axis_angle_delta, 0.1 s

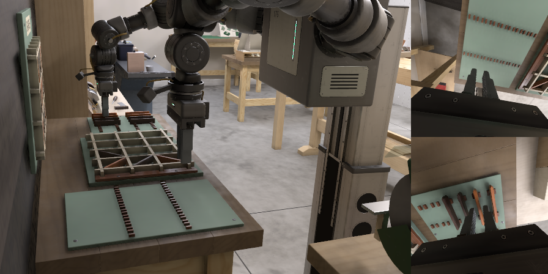R 603 -490 32, 0 0 -100, 12 -99 0, 18. L 435 273 136, 0 0 -100, 12 -99 0, 15. Camera 573 1087 437, -21 -93 -30, -98 21 4

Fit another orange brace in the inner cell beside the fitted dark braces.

right position: 0.1 0.0 -1.3
left position: 0.0 0.0 0.0
